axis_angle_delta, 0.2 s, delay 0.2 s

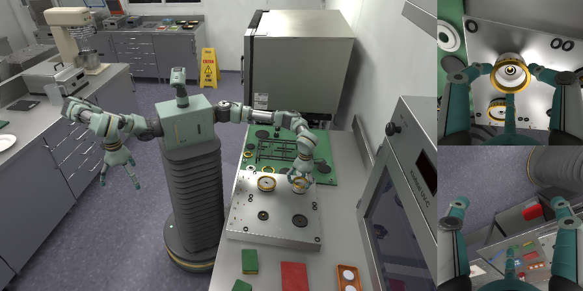R 416 -345 353, 0 0 -100, 0 100 0, 142, tips 0 -82 147, 71 41 147, -71 41 147. L 521 420 128, 0 0 -100, 99 13 0, 66, tips 0 42 146, 36 -21 146, -35 -20 146. Base. Camera 1297 -248 1080, -76 26 -60, 35 93 -5

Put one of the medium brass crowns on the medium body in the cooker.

right position: 0.0 0.0 0.0; rotation: 0.12 -0.99 0.05 0.1
left position: -0.2 -0.1 -1.8; gripper: 5.1; thumb: 0.0 -1.4 -0.3; index: -1.9 1.1 -0.5; middle: 1.7 1.0 -0.5
base: 0.0 0.0 0.0
